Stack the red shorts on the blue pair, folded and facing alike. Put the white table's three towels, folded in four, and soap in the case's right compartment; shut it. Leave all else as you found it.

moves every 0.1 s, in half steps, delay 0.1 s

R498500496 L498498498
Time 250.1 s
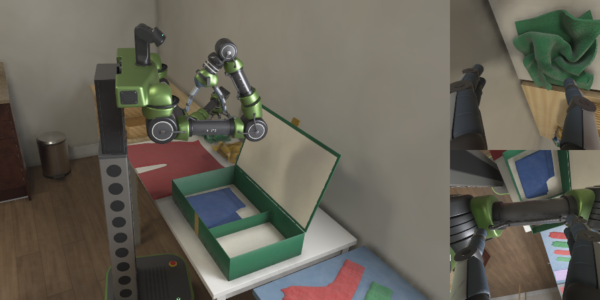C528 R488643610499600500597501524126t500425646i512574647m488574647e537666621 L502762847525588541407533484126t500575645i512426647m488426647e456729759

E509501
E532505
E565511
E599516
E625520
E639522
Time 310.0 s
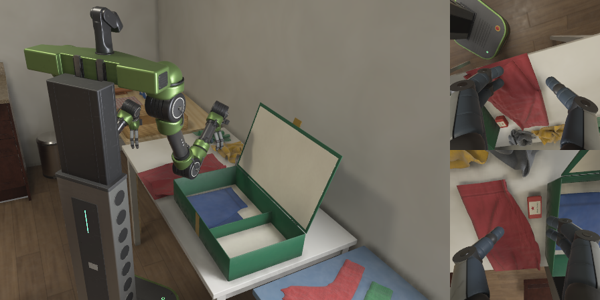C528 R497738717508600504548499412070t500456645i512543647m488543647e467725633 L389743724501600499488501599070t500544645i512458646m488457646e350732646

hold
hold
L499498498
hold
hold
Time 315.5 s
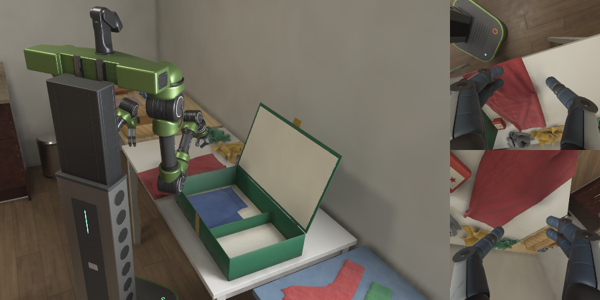C528 R470737710469583546405474484070t500456645i512543647m488543647e453732611 L386743727500600500489500599070t500544645i512458646m488457646e351732647

R516514449472454462500
R518510452473458466500
R519506456475462470500
R521504460477464473500
R519502465479468474500
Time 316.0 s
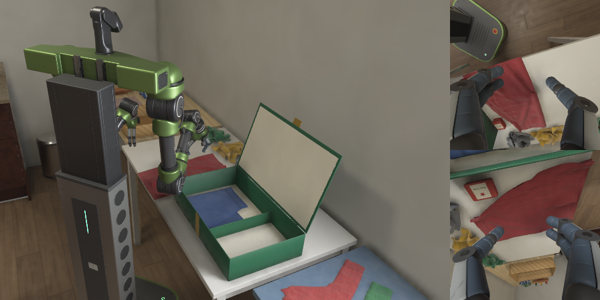C528 R473740700481596522409491459070t500456645i512543647m488543647e452732610 L387743728500600500489500599070t500544645i512458646m488457646e351732647

R518502467481472478500
R516500473485478481500
R513498476486482484500
R511498482490484487500
R509498485491488491500
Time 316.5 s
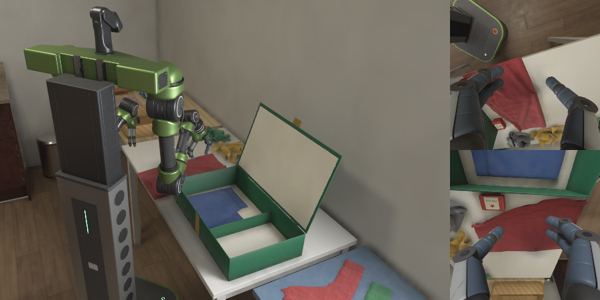C528 R478741692495600505420499440070t500456645i512543647m488543647e452732609 L386743727500600500489500599070t500544645i512458646m488457646e351732647

R507498490495492494500
hold
R501498497499498498500
hold
hold
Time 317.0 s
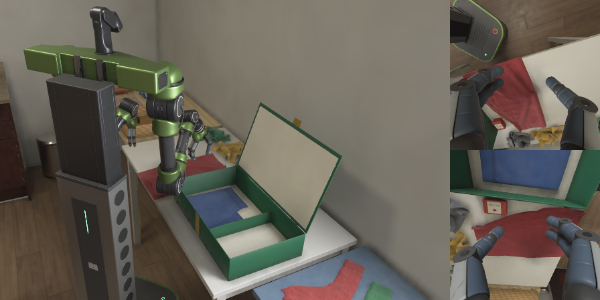C528 R479741690500600500423500436070t500456645i512543647m488543647e452732608 L387743727500600500489500599070t500544645i512458646m488457646e351732647

hold
B501503497
B504509488
B507519474
B511529461
L493502504500500500500 B515537450
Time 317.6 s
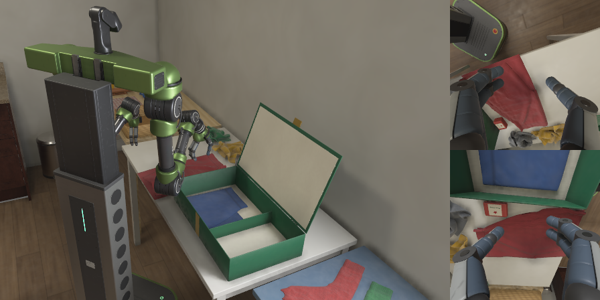C528 R481741689500600501420500440070t500456645i512543647m488543647e449732609 L390742731500600500494500600070t500544645i512458646m488457646e349732651

R492498502 B520544441
B522550432
B524555426
B525557422
B527558421
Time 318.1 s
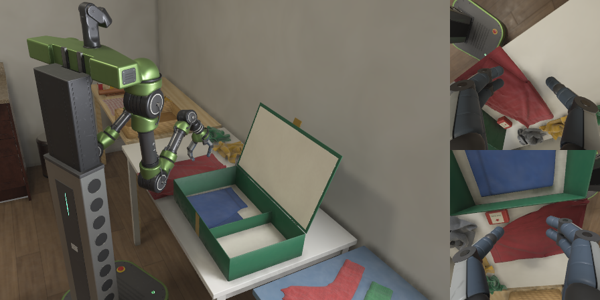C528 R479740687500600500408500460070t500456645i512543647m488543647e432732615 L401743749500600500518500598070t500544645i512458646m488457646e344732678

B527557421
B525555424
B523551429
B520546436
R499498494500500500500 B518540445
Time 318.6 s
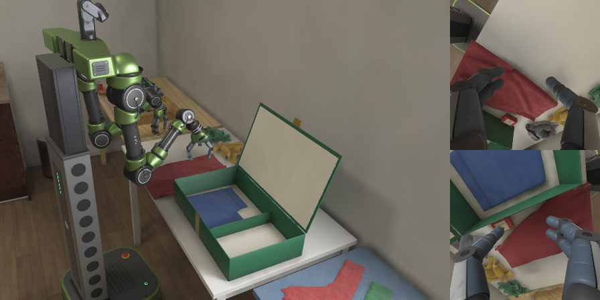C528 R479740685500600500401500486070t500456645i512543647m488543647e413732628 L420743765500600500544500590070t500544645i512458646m488457646e346732713

B514533455
B510524467
B505514480
hold
hold
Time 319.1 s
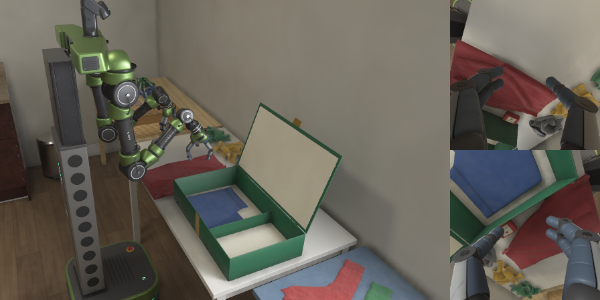C528 R478740683500600500400500499070t500456645i512543647m488543647e405732637 L430743771500600500555500584070t500544645i512458646m488457646e351732730

hold
hold
hold
hold
hold
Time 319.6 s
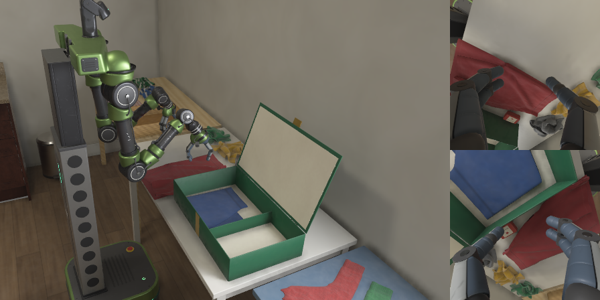C528 R478740682500600500400500499070t500456645i512543647m488543647e405732637 L430743770500600500555500584070t500544645i512458646m488457646e351732730

hold
hold
R487500514500494500500 L505510485500506500500
R478504532500488500500 L512524470500514500500
R468508547500482500500 L518536460500520500500
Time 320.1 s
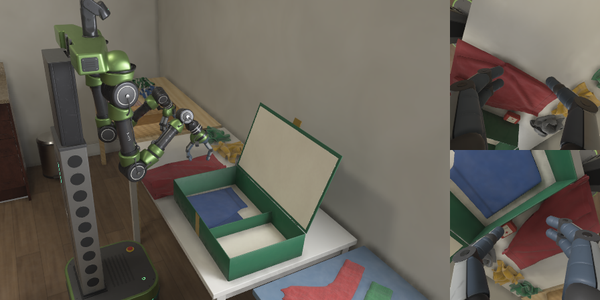C528 R478740684500600500400500497070t500456645i512543647m488543647e405732637 L430744769500600500556500583070t500544645i512458646m488457646e351732730

R465512550500480500500 L520542454500522500500
R464518551500478500500 L521546452500524500500
R465524550500476500500 L522548451500528500500
R466532548502474501500 L521552452500530500500
R470538543502472501500 L522556455498532499500
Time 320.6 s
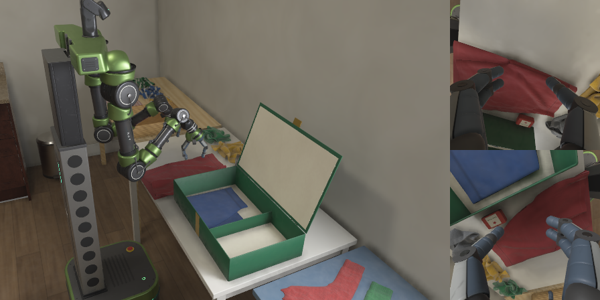C528 R471744694500600499402500482070t500456645i512543647m488543647e404732637 L435753760499600500569500572070t500544645i512458646m488457646e347733729

R474548536502472501500 L518560458498530499500
R480556528500474500500 L518562462499526497500
R483572521500478500500 L515564465501524498500
R487584518501480498500 L513564469501522498500
R489594513503480499500 L510562474500520500500
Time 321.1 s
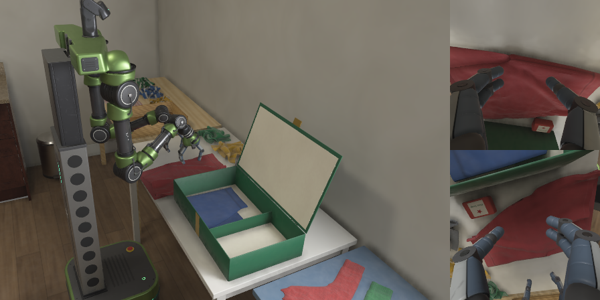C528 R466756701500600499407500464070t500456645i512543647m488543647e401733634 L439766752500600500582500557070t500544645i512458646m488457646e343733728

R493596510503482499500 L510558480498518499500
R496590505500484500500 L507554486498514499500
R496582503500490500500 L503552490499510497500
R497572501500494500500 L500548496501506498500
R497566501 L499546497
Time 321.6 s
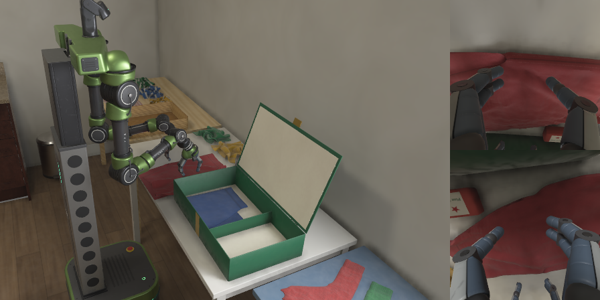C528 R465774703500600500411500454070t500456645i512543647m488543647e397733629 L441778748500600500588500548070t500544645i512458646m488457646e341732728

R498558499 L498542499
R498552499 L498538499
R499536497 L498526499
hold
hold
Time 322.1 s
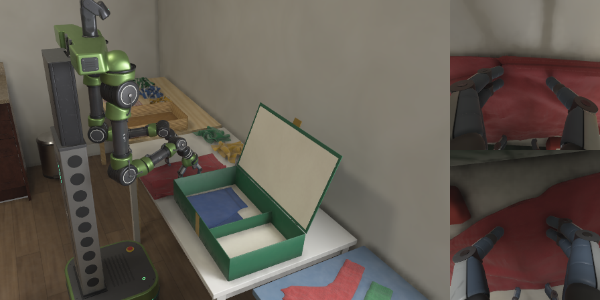C528 R465786703500600500411500453070t500456645i512543647m488543647e396732628 L441786748500600500588500547070t500544645i512458646m488457646e340732728

R498500499
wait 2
R498500499 L498500499
R498504499 L498502499
R498506499 L498506499
R498508499 L498508499
R498508499 L498508499
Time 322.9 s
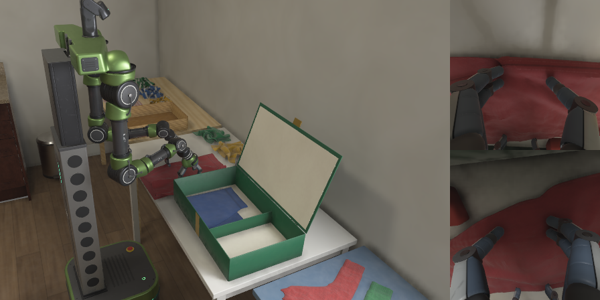C528 R465787703500600500411500454070t500456645i512543647m488543647e396732627 L441786748500600500588500547070t500544645i512458646m488457646e340732728

R498508499 L498508499
R498508499 L500508500
R498508499 L500508500
R498508499 L498508499
R500508500 L498506499
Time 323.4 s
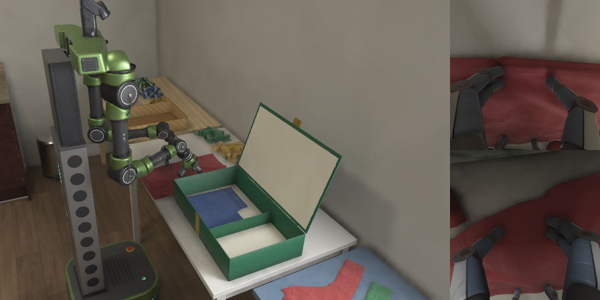C528 R465788703500600500411500454070t500456645i512543647m488543647e396732627 L441788748500600500588500547070t500544645i512457646m488457646e340732728

R500508500
hold
hold
Lt500500501i500499501
hold
hold
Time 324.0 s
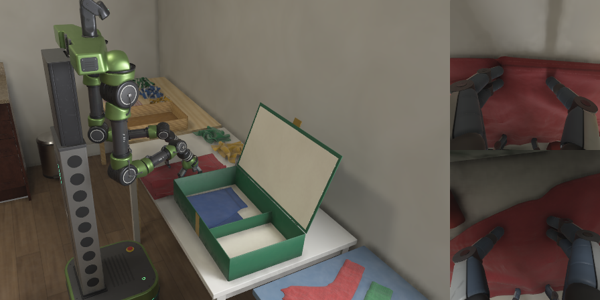C528 R465789703499600500411499454070t500456645i512543646m488543646e396732628 L441788748500600500588500547070t500544645i512457646m488457646e340732728

Rt500505500i500495500m500495500 Lt500495500i500505500m500505500
hold
R498504499t500505500 L498506499i500505500m500505500
Rt500505500i500495500m500495500 Lt500495499i500505500m500505500
Rt500505500i500495500m500495500 Li500505500m500505500
Rt500505500i500495500m500495500 Lt500495500m500505500
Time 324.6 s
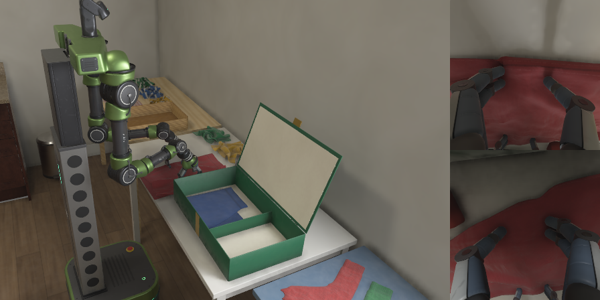C528 R465789703499600500411499453063t500460645i512540646m488541646e396732628 L441788748500600500588500547063t500540646i512459646m488460646e340732728

R499506497t500505500i500495500m500495500 Lt500495500i500505500m500505500
Rt500505500i500495500m500495500 Lt500495500m500505500
Rt500505500 Lt500495500i500505501m500505500
Rt500505500i500495501m500495501 Lt500495500m500505500
Rt500505500 L498506499t500495500i500505501m500505500
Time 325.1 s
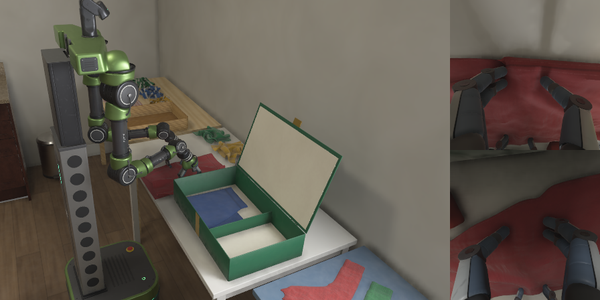C528 R465789703500600500411499454054t500466646i512537646m488537646e396732628 L441788748500600500588500547053t500534645i512463646m488463646e340732728

Rt500505500i500495500m500495500 Lt500495500m500505500
Rt500505500i500495500m500501500 Lt500495500i500505500m500505500
R502506501t500505500i500495500m500501500 Lt500495500i500505500m500505500
Rt500505500i500495500 Lt500495500m500505500
R500504500t500505500 Lt500495500i500505500m500505500
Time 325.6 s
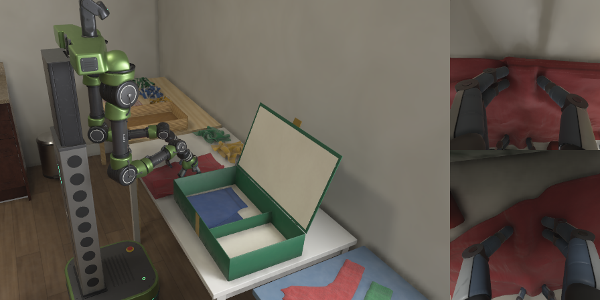C528 R465789703499600500411499454047t500472646i512535647m488536646e396732628 L441788748500600500588500547044t500528646i512466646m488467647e340732728

Rt500506500i500495500 Lt500495500i500500501m500505500
Rt500506500 L498504499t500495500i500499500m500505500
R500506500t500506500i500499500 Lt500494500m500505500
Rt500506500 L498506499t500494500m500505500
Rt500506499 Lt500494500m500505500
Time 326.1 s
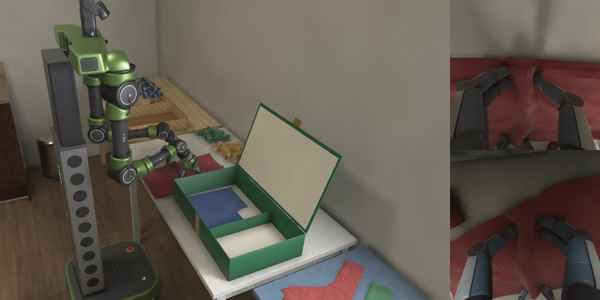C528 R465789703500600500411500454039t500479646i512533647m488537646e396732628 L441788748500600500588500547037t500522646i512467646m488470647e340732728

R499506497t500506499i500499500 L497506501500500500500t500494500m500506500
Rt500506499i500499500 Lt500494500
Rt500505500 Lt500494500m500506500
Rt500505500 Lt500493499m500506499
Rt500505500 Lt500493499m500506499
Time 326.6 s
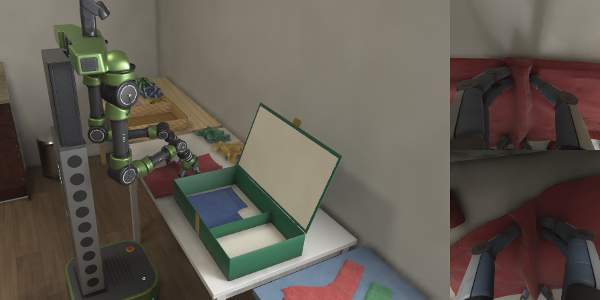C528 R465789703500600500411500454033t500485646i512534646m488537646e396732628 L441788748500600500588500547029t500515646i512467646m488472647e340732728

Rt500505500i500500501 Lt500493499m500507499
Rt500506500 Lt500494500
Rt500506500 Lt500494500m500502500
Rt500506499 Lt500494500
Rt500507497i500494499m500494500 Lt500494500
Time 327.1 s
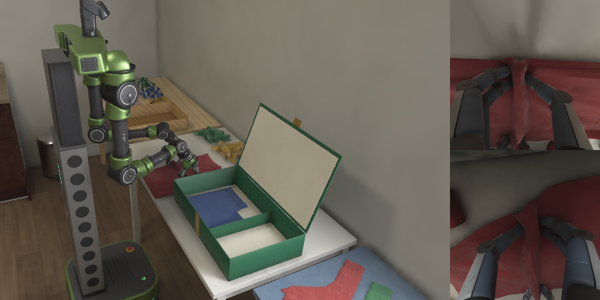C528 R465789703500600500411500454028t500491646i512535647m488537647e396732628 L441788748500600500588500547020t500508646i512467646m488474647e340732728

Rt500517490i500484496m500484497 Lt500497499
R496506498t500525484i500475494m500476495 Lt500488494i500510499m500511497
Rt500524484i500475493m500476494 Lt500479486i500519496m500520493
Rt500518489m500481495 Lt500474481i500525493m500526490
R500504500t500515491i500481494 Lt500478484i500521494
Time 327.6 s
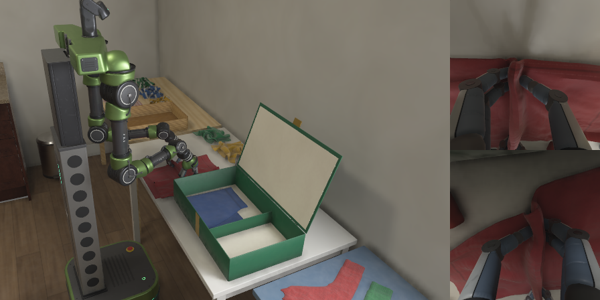C528 R465789703500600500411499454003t500505638i512525645m488527645e396732628 L441789748500600500588500547005t500498642i512473645m488478645e340732728

R500506500t500515491i500480494 L498506499t500479486m500523492
Rm500481495 Li500518495
hold
Rt500516490
hold
Ri500479494
Rm500480494
R499506497
hold
hold
hold
hold
hold
hold
hold
hold
hold
L498508499
L498506499
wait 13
R498496499 L498498499
R498488499 L498490499
R500480500 L498482499
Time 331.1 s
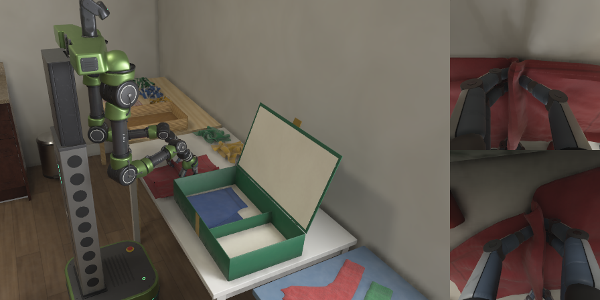C528 R465789703500600500411500454003t500506639i512526645m488527645e396732628 L441789748500600500588500547004t500498642i512475645m488478645e340732728

R500472500t500517489i500479493m500480494 L497474501t500479485
R498466499 L498466499
R498460499i500479493 L498460499
R496458498i500478493m500479494 L498458499i500517495
R498456499 L500456500
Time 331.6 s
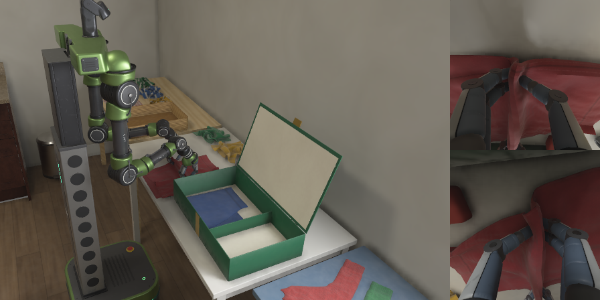C528 R465784703500600500411500454003t500506640i512525646m488527646e396732628 L441784748500600500588500547004t500498642i512476645m488479645e340732728

R498454499 L500456500
R500454500t500518488m500479493 L498456499
R498456499 L498456499
R498458499 L498458499
R498462499 L498462499
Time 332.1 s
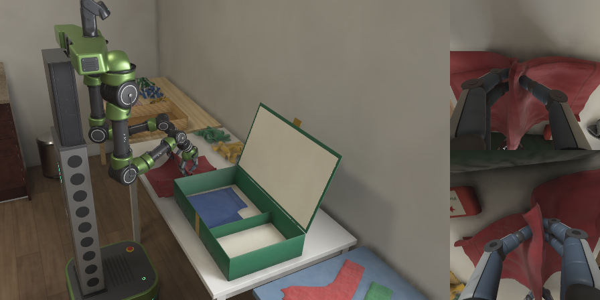C528 R465774703500600500411500453003t500506640i512525646m488527646e396732628 L441775748500600500588500547004t500498642i512476645m488479645e341732728

R498464499 L498466499
R498468499 L498468499
R498472499 L500472500
R498480499 L498480499
R498490499
